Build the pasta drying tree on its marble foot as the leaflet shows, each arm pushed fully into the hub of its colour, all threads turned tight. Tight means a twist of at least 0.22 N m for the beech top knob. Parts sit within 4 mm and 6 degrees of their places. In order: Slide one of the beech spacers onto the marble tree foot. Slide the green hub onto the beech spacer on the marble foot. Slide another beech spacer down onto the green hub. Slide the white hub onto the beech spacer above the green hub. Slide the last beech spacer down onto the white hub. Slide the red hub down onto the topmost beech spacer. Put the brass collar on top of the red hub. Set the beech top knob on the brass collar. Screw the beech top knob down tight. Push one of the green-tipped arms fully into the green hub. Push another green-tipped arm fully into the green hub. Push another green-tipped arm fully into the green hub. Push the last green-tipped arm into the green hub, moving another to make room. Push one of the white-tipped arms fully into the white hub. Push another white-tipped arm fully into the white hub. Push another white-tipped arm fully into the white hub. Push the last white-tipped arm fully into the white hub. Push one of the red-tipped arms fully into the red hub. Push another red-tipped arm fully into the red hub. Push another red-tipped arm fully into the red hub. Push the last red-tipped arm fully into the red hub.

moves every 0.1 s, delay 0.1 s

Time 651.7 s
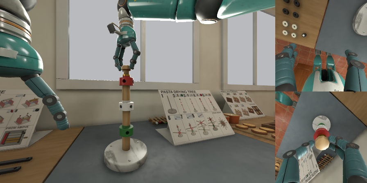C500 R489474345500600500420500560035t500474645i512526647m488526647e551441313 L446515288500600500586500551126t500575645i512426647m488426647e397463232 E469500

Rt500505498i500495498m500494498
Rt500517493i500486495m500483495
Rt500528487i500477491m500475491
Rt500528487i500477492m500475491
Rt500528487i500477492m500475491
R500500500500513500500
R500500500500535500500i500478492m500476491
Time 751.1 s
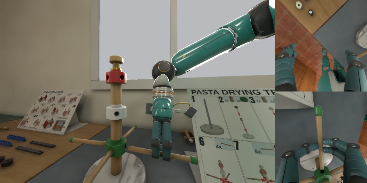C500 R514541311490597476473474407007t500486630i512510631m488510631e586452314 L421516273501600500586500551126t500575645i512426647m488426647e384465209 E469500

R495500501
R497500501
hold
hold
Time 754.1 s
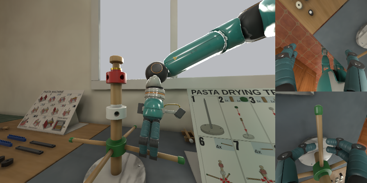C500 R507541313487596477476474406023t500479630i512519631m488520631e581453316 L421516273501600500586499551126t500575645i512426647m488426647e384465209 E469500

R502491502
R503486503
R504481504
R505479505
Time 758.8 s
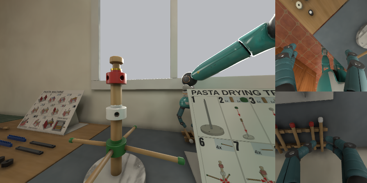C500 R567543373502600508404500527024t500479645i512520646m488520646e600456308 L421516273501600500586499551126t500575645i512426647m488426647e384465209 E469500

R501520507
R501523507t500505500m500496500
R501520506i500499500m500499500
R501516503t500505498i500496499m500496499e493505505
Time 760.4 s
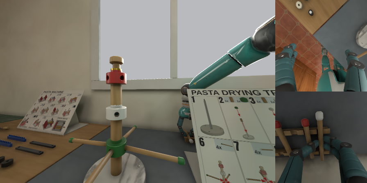C500 R567556376502600508404500527009t500487646i512513647m488513647e594462313 L421516273501600500586499551126t500575645i512426647m488426647e384465209 E469500

hold
hold
R500494500
R500487498500499500500m500495498
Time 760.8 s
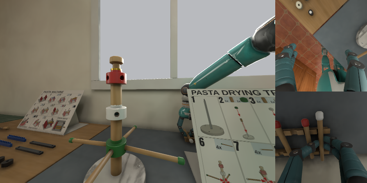C500 R567556376502600508404500527008t500488645i512512646m488513646e594462313 L421516273501600500586499551126t500575645i512426647m488426647e384465209 E469500

R498476494500496499500
R496466490500492498500
R492455485499485498500
R490448482498479497500
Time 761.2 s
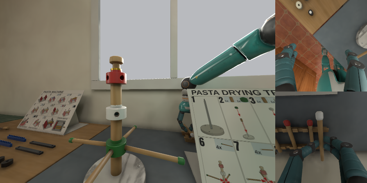C500 R566546374503600509402501520008t500488645i512512646m488513646e598457310 L421516273501600500586499551126t500575645i512426647m488426647e384465209 E469500

R488444481497475497500
R486443480496473497500
R485445480496471496500e503483490
R484446479496468496500e499482492
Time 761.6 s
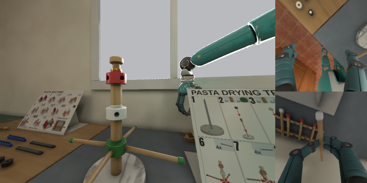C500 R561522365504600507401505484008t500488645i512512646m488513646e603449303 L421516273501600500586499551126t500575645i512426647m488426647e384465209 E469500

R482446477496464497500
R481446476495461497500
R480450474495458497500
R478452473495454497500
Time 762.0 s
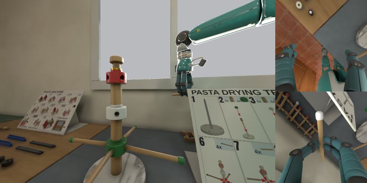C500 R554498355506600504424508436008t500488645i512512646m488513646e603442300 L421516273501600500586499551126t500575645i512426647m488426647e384465209 E469500

R477457472494452497500
R478462472494452497500e486485498
R479468472495452497500e487485498
R479472472495451498500e487487499
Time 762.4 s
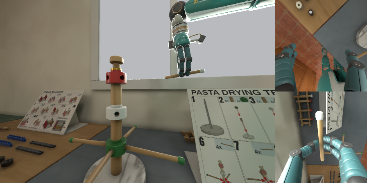C500 R544479343508600502485503401008t500488645i512512646m488513646e599437299 L421516273501600500586500551126t500575645i512426647m488426647e384465209 E469500

R479479473494451498500e488491501
R479482474494452498500e488492501
R480486473495452498500e488492501
R480491473495452497500e488494502
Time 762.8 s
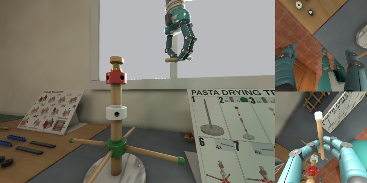C500 R535469330510599502557496418007t500488645i512512646m488512646e594432299 L421516273501600500586499551126t500575645i512426647m488426647e384465209 E469500

R481494474494452497500e488495502
R481498475494451497500e487496503
R481501475494451498500e488497504
R481503475494452498500e488498504
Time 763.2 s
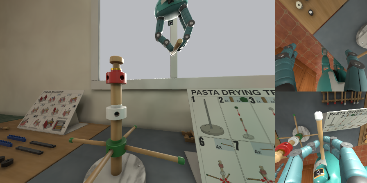C500 R526466319513599503597488478007t500488645i512512646m488512646e588429300 L421516274501600500586500551126t500575645i512426647m488426647e384465209 E469500

R482506475494452497500
R482510477493452496500
R482512478493452496500
R483515478494452497500e484502506
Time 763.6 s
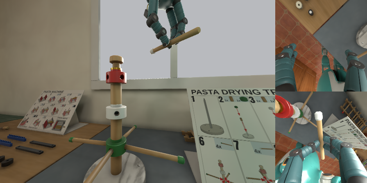C500 R518468308515599505585485551007t500488645i512512646m488512646e581429303 L421516273501600500586500551126t500575645i512426647m488426647e384464210 E469500

R483517478493452497500e483504507
R483518479493452496500e479505508
R483522481493452495500e477508510
R483524482493452495500e476510510
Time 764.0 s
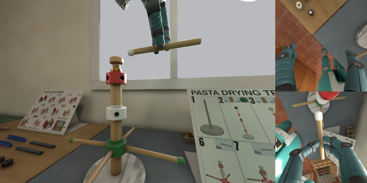C500 R510476299517598508527488595007t500488645i512512646m488512646e573431306 L421516274501600500586499551126t500575645i512426647m488426647e384465209 E469500

R484525483493452494500e476511510
R484526484493452494500
R485530486492452494500
R485531489492452493500e474518509
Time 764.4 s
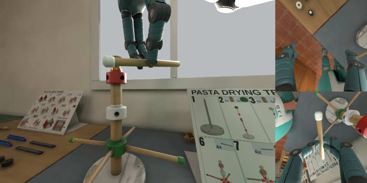C500 R503487291519598511455499589007t500488645i512512646m488512646e561436311 L421516274501600500586500551126t500575645i512426647m488426647e384465209 E469500

R485532492492453493500e476511504
R485533494492453493500e477514504
R487534499491452492500e478524508
R488532505491454492500e482527508
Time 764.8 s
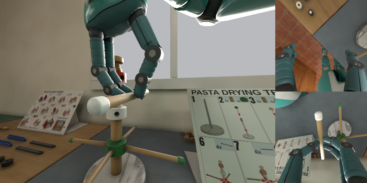C500 R496501287521597514408515536007t500488645i512512646m488512646e550443314 L421516273501600500586500551126t500575645i512426647m488426647e384465209 E469500

R490525509493465494500
R494515510495476496500
R497508507497486498500
R499504503499494499500
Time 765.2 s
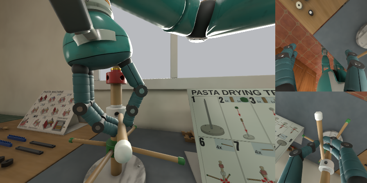C500 R492512290523596515405525481007t500488645i512512646m488512646e544453316 L421516274501600500586499551126t500575645i512426647m488426647e384465209 E469500

R499501501500498500500
hold
R500500500
hold
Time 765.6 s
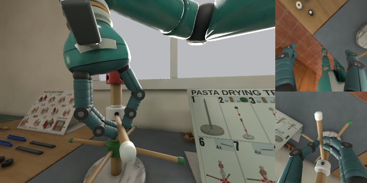C500 R492513291522596516407526475007t500488645i512512646m488512646e544454317 L421516273501600500586499551126t500575645i512426647m488426647e384465209 E469500

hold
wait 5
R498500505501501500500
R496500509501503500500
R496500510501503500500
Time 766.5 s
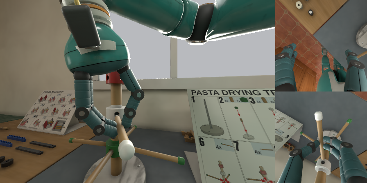C500 R491513293522596516406526477007t500488645i512512646m488512646e544454317 L421516273501600500586499551126t500575645i512426647m488426647e384465209 E469500

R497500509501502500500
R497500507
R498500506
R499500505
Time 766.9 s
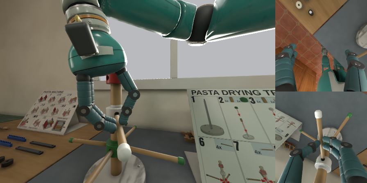C500 R490513296523596517406526479000t500492643i512509645m488510645e544455317 L421516273501600500586499551126t500575645i512426647m488426647e384465209 E469500

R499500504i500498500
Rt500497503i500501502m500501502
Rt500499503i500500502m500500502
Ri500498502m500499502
